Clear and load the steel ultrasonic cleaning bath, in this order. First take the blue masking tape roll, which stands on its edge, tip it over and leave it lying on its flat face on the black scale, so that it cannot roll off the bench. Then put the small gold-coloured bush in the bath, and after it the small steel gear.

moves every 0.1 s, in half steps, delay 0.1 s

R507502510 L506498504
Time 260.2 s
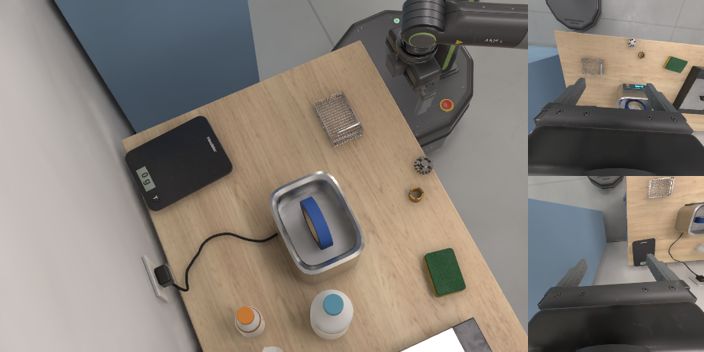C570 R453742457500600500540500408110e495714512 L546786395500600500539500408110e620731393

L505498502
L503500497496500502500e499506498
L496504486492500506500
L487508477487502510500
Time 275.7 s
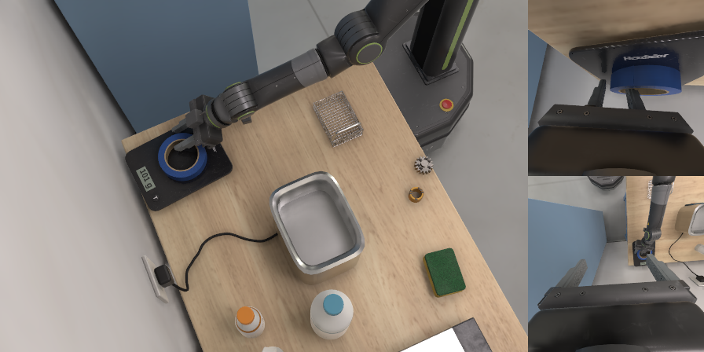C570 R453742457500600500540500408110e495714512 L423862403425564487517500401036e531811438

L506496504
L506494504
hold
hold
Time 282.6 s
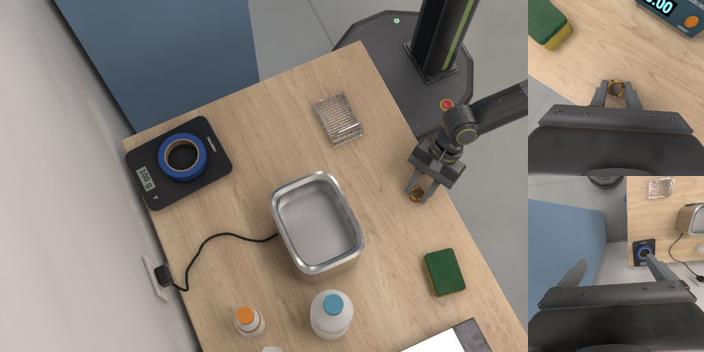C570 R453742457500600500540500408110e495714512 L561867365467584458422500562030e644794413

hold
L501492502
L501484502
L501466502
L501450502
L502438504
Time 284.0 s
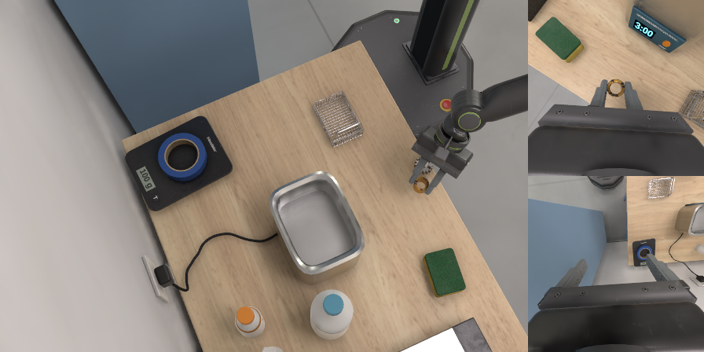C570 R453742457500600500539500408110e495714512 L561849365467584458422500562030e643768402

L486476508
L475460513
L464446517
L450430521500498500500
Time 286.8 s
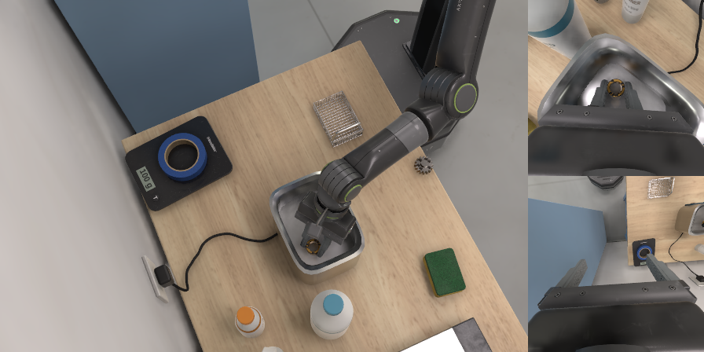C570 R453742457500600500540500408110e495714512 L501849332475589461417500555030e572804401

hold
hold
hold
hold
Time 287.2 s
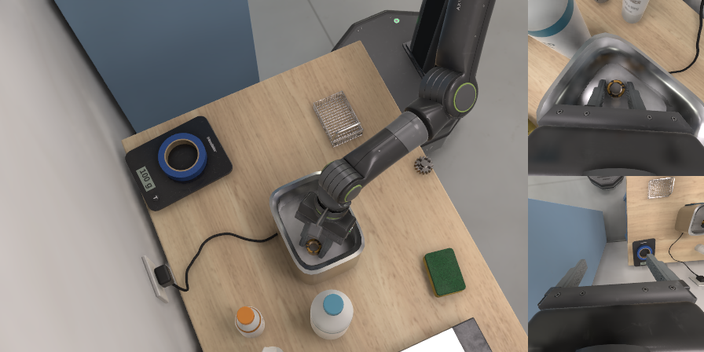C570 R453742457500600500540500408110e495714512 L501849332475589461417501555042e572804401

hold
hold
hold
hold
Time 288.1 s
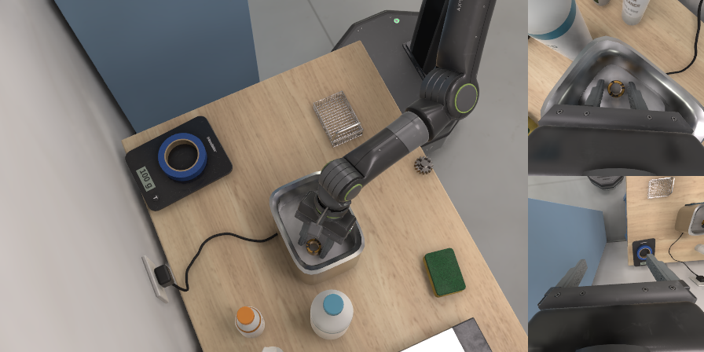C570 R453742457500600500540500408110e495714512 L501847331475588461417501555042e572803401

L501428508492500506500
L504418514490500507500
L505420531492500506500
L507430549494500505500
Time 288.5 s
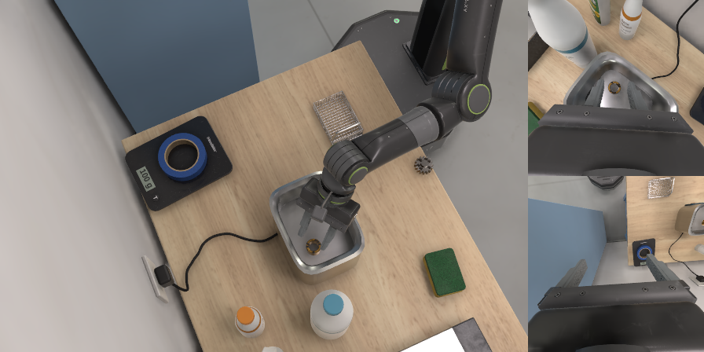C570 R453742457500600500540500408110e495714512 L502831333471584455417501555046e577801398

L512448569
L517462587498502501500
L529474592502504499500
L543482590
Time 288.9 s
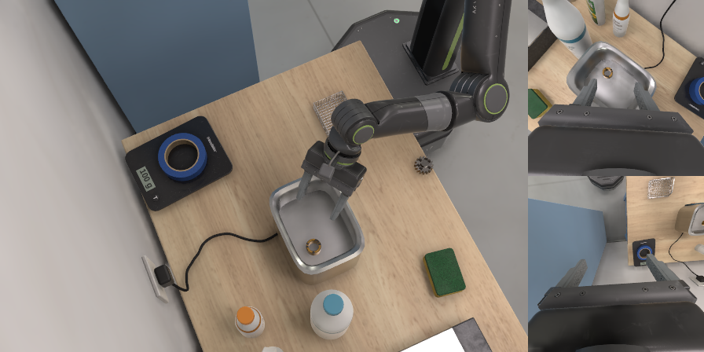C570 R453742457500600500540500408110e495714512 L505821349469583453417501556068e586801397

L558490584505502498500
L571496578505502496500
L580498574505502496500
L584498569505502498500
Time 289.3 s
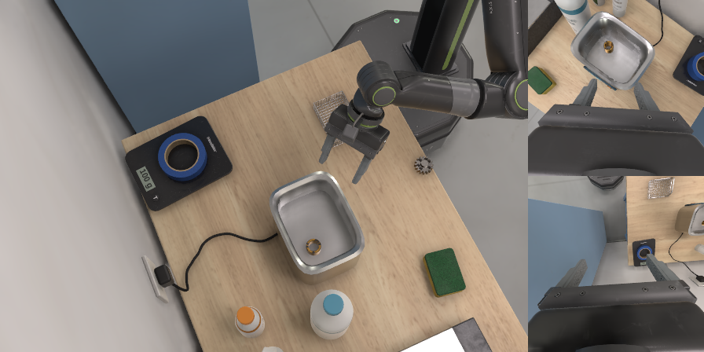C570 R453742457500600500540500408110e495714512 L518819367470584455418501558068e601799396

L585500567505504498500
L584506565505504496500
L581518558505502496500
L575530545505502498500
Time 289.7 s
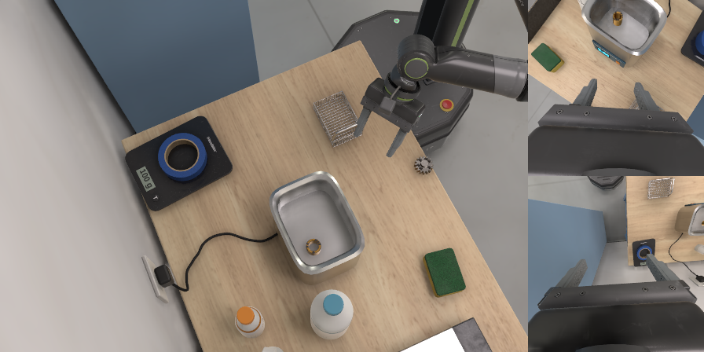C570 R454742457500600500540500408110e495714512 L536820380470586458420501559068e623779394

R504502509 L571550529505502498500
L565566517
L562578507504502498500
L561584499
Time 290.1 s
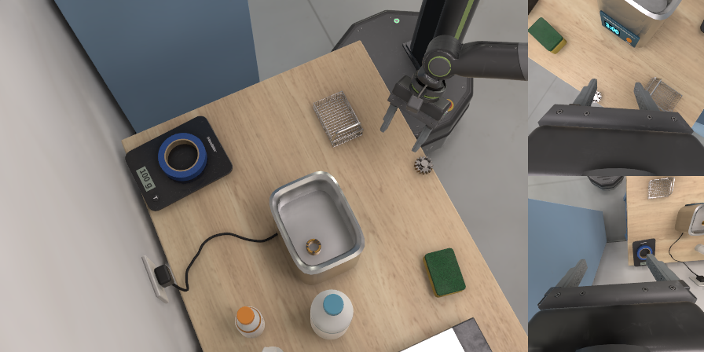C570 R453742457500600500539500408110e495714512 L550833386471587461420501561068e634762396

L560584497
L556582499
L550572499501500497500
L540560501
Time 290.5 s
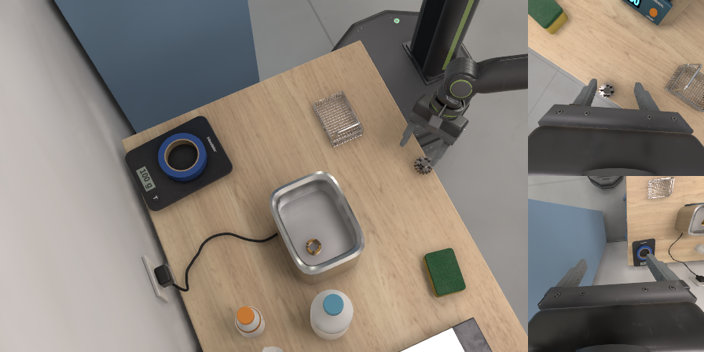C570 R454742457500600500540500408110e494714512 L563852385471588462421500561068e646775406

L527540501
L518524501500502500500
L512510501
L503502503500500500500
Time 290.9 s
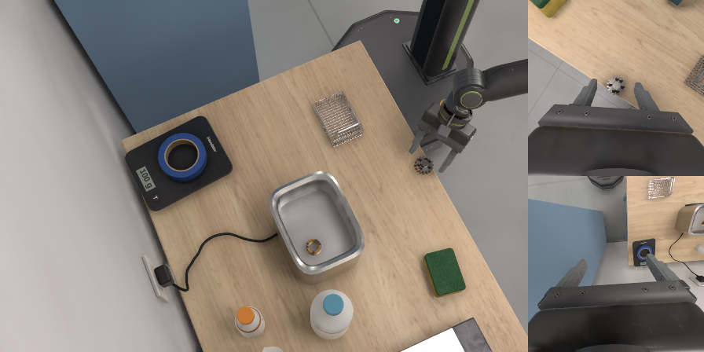C570 R453742457500600500540500408110e494715512 L568860384472588463421501562068e651783413

hold
hold
L501500502
L501506502
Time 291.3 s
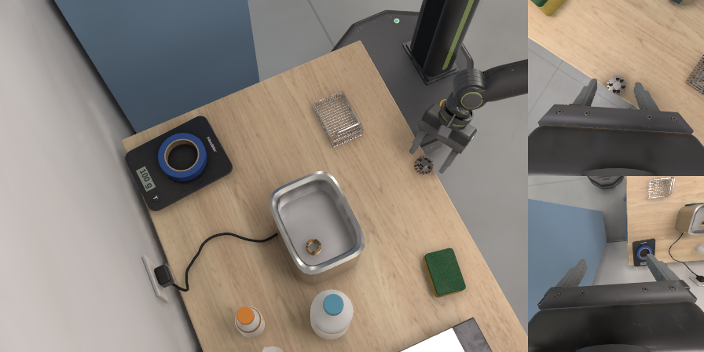C570 R453742457500600500540500408110e494715512 L568860384472588463421501562068e651784414

L498514501
L497518499
L498520501
L496520502
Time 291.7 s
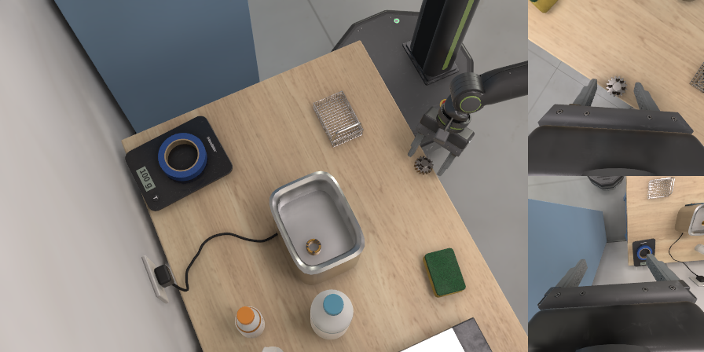C570 R453742457500600500540500408110e494715512 L568864384472589463421501562068e651789416

L498516501
L498510501
hold
hold
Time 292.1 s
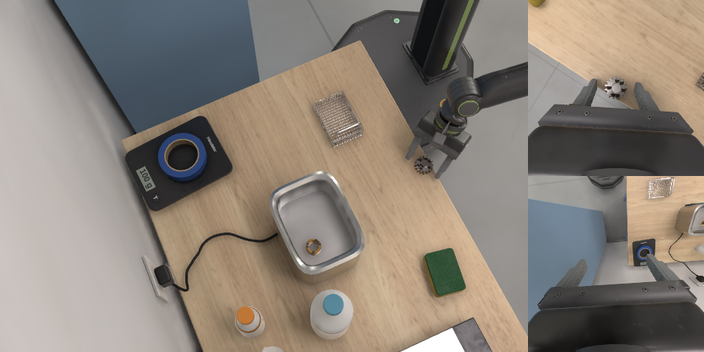C570 R453742457500600500540500408110e494715512 L567868384472589463421501562068e650795419

L502498504500500500460
L502498504500500500460
L502498504500500500460
hold
L501498502500500500460
L501498502500500500460
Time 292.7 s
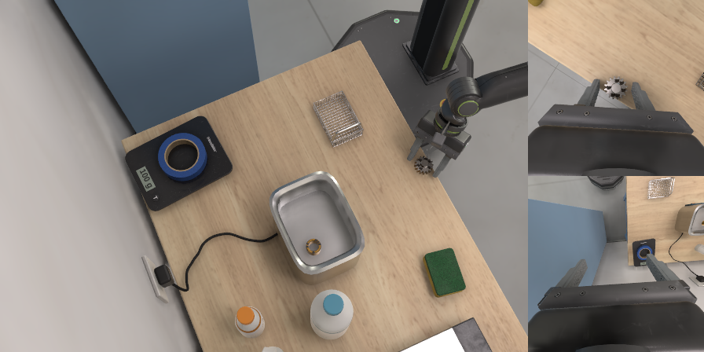C570 R453742457500600500540500408110e494715512 L567868384472589463421501562051e650795420

L501496502500500500490
L501496502498500501490
L501496502498500501490
L502492504
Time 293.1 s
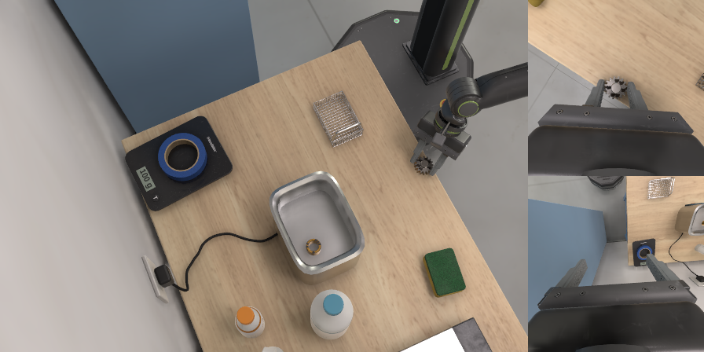C570 R453742457500600500540500408110e494715512 L567868383472589463421501562042e650795420

L502484504
L502466504
L501450502
L501440502
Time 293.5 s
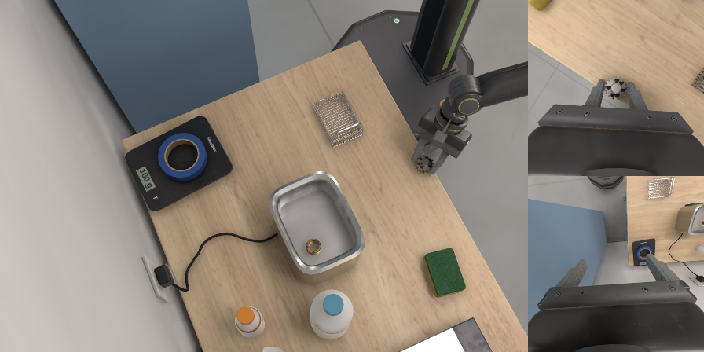C570 R453742457500600500540500408110e494715512 L567864384472588463421501561042e650790417

L502436504
L502448504
L502466504
L502482504
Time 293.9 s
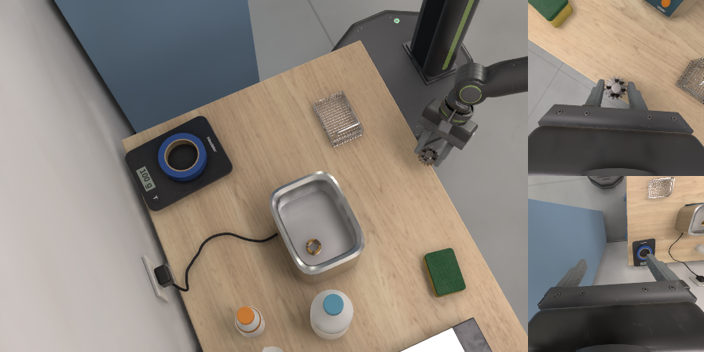C570 R453742457500600500540500408110e494715512 L567852383472588463421501562042e648770406

L502492504500500500500
hold
hold
hold
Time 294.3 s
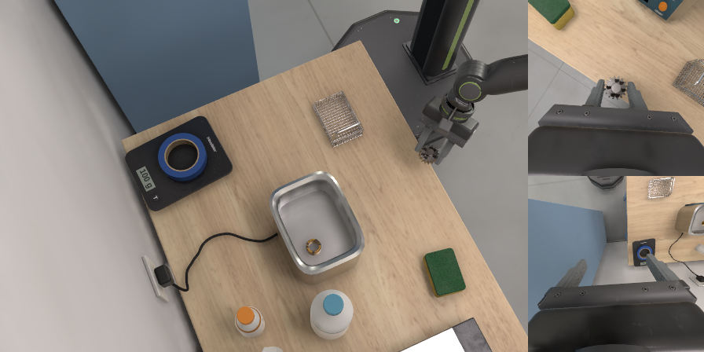C570 R453742457500600500539500408110e494715512 L567850384472589463421501561042e646765404

L494488505
L486478508
L473462512500502500500
L458448515
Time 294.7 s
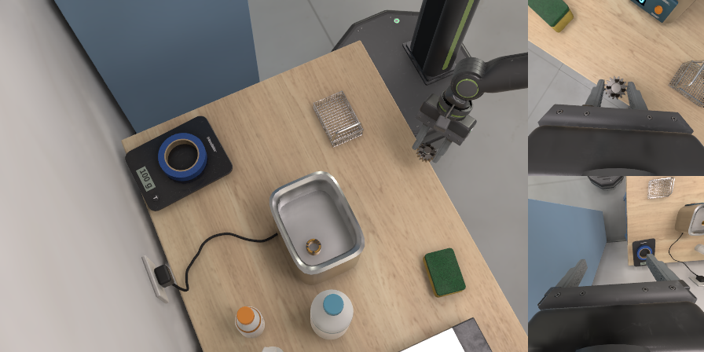C570 R453742457500600500540500408110e494715512 L565847384472589463421501561042e645764403

L447434518500502500500
L439424521500504500500
L434424519
L431430512498504501500
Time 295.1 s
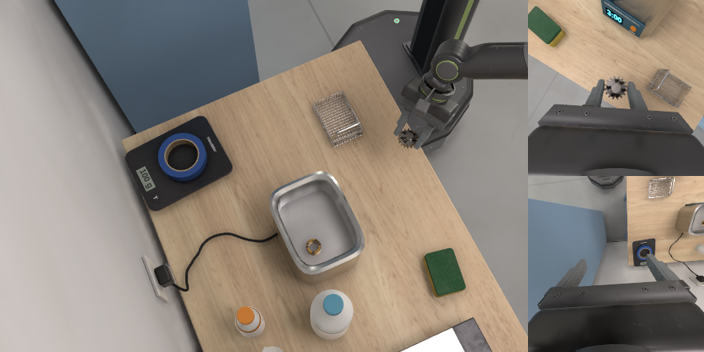C570 R453742457500600500540500408110e494715512 L552833388472589464423501563042e636757396

L425444499499506503500
L421458485499506503500
L414476471498506501500
L407488461500506500500
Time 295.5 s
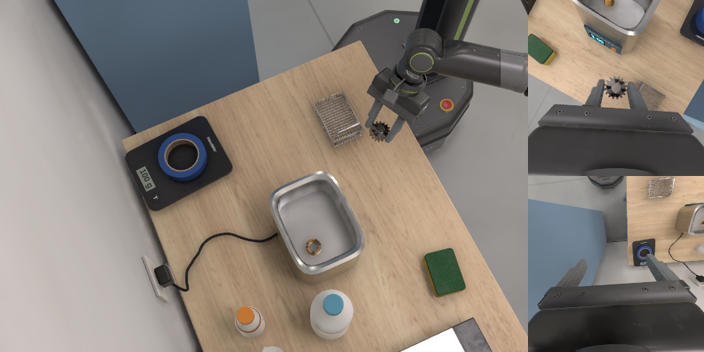C570 R454742457500600500540500408110e494715512 L535822386470589465425501566042e626777394

L404494458500506500500
L405496455498508501500
L411500450496506502500
L422502443496506502500
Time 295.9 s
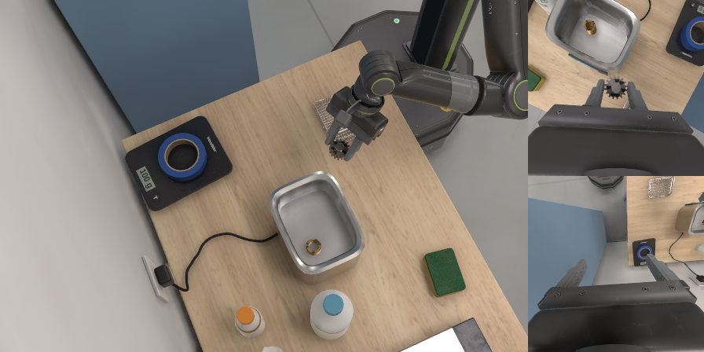C570 R453742457500600500539500408110e494715512 L513822376468589468429500571042e601801398

Re504498498 L434506433498506501500
L446510424498504501500
L460520417498504501500
L472530418498504501500
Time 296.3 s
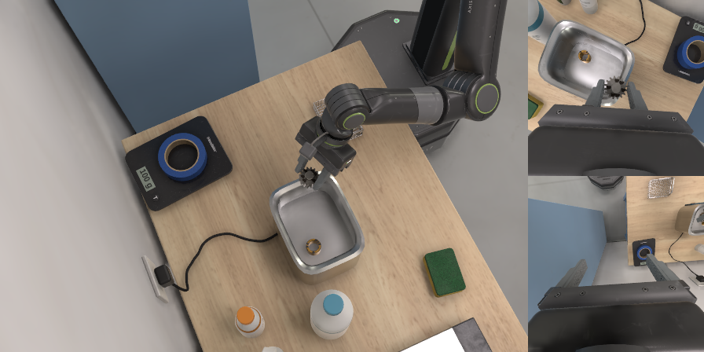C570 R453742457500600500540500408110e495713512 L499824361467589469433500574042e583804399

L483540433498502501500
L491550451499500498500
L498560472502500495500
L504564485502498495500
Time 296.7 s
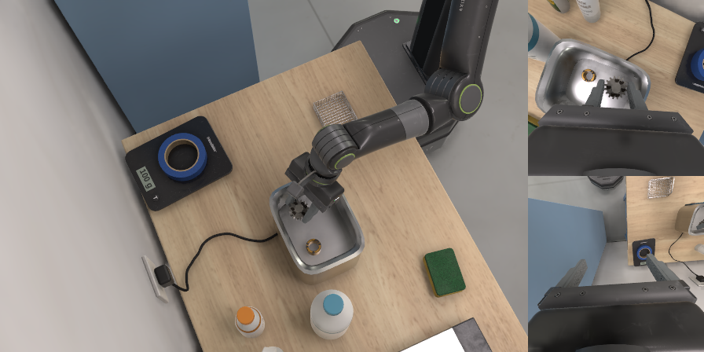C570 R453742456500600500540500408110e495714512 L494835348468590472434500576042e574803400

L506558495502498495500
L509546500503498497500
R508502512 L505532502501500497500
L505522502
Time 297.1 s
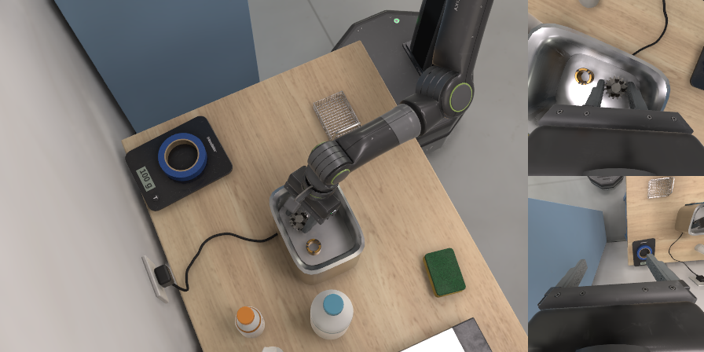C570 R453742457500600500540500408110e495714512 L494847346471592474434500575042e571806403

L503510503
L503504503500498500511
hold
L502498504500500500500
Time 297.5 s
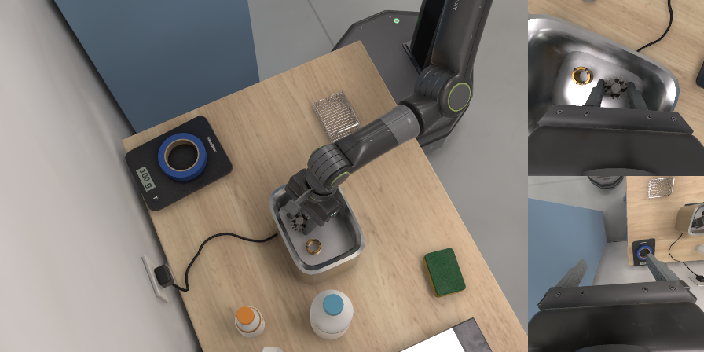C570 R453742457500600500540500408110e495714512 L494850346472592474434501575042e570807404

hold
hold
hold
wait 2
L503490503
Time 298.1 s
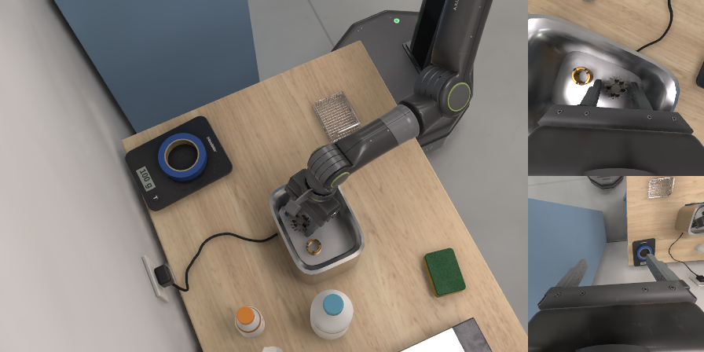C570 R453742457500600500540500408110e495714512 L494850346472592474434501575053e570807404

L503482501
L501468502497500503500
L499452503494500507500
L501432502490500511500
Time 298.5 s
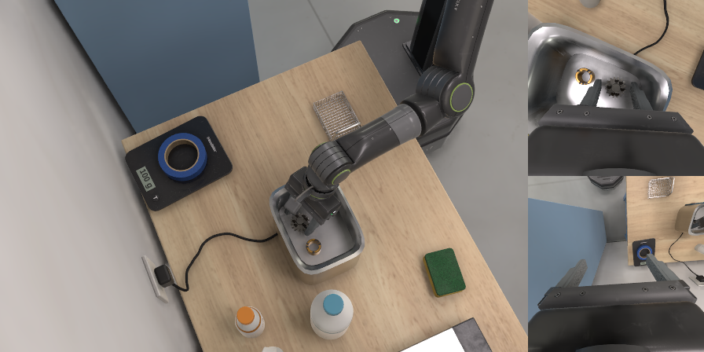C570 R453742457500600500540500408110e495714512 L494845346470591473434501575053e571806403

L501418502487500515540
L505408506487500515540
L509406511489500514540
L516408517492500510540
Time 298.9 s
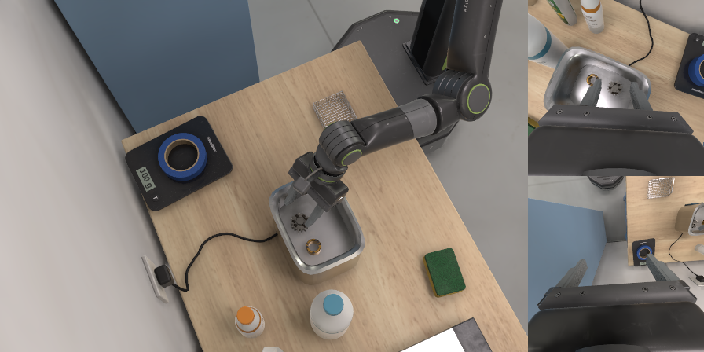C570 R453742457500600500540500408110e495714512 L495827347461585465434501575053e578803399

L522412523494500507540
L524424524497500503540
L523438521500500500528
L516456515
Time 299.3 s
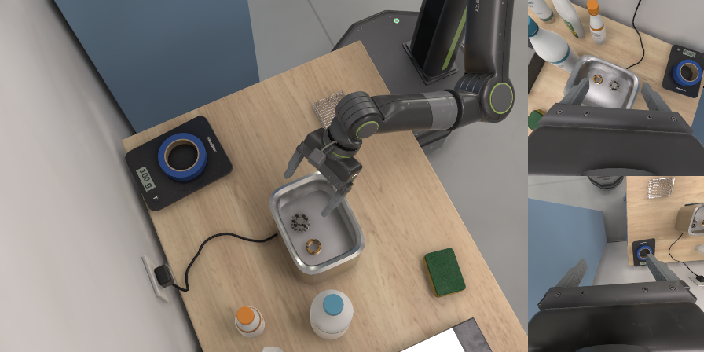C570 R453742457500600500540500408110e495714512 L499810351457582461434501575104e586795394

L509472511
L506486508
hold
hold
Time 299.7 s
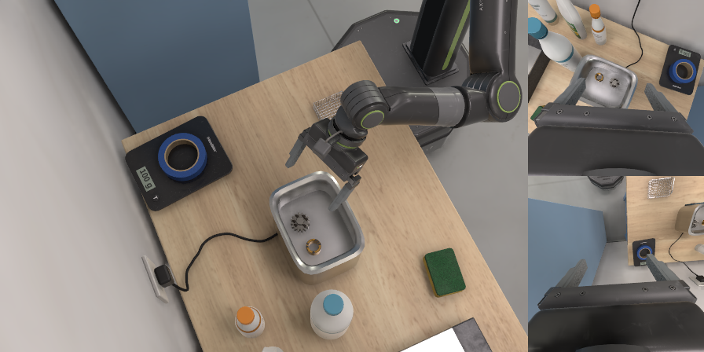C570 R453742457500600500540500408110e494714512 L501805352458582462434501575110e588791392

hold
hold
hold
hold
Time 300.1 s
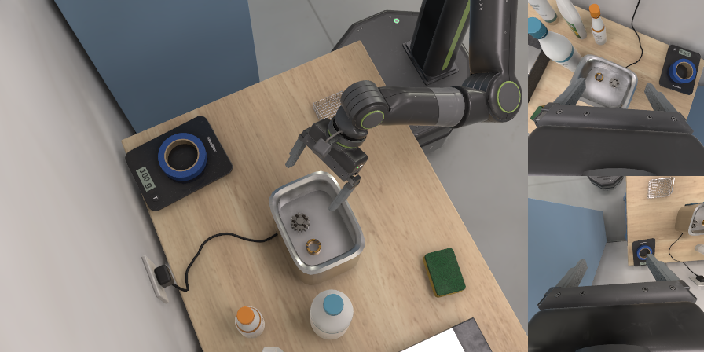C570 R453742457500600500540500408110e494714512 L501805352458582462434501575110e588791392

hold
hold
hold
hold
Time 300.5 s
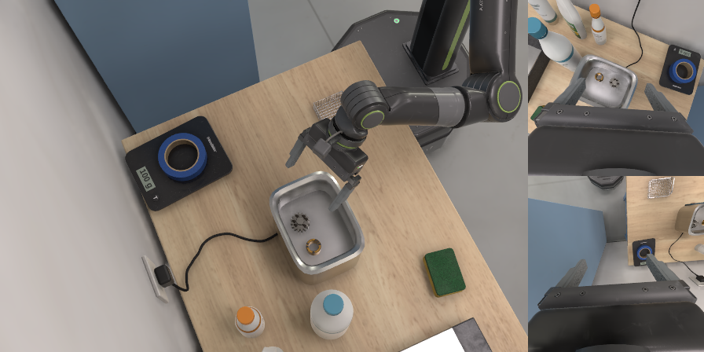C570 R453742457500600500540500408110e494714512 L501805352458582462434501575110e588791392

done
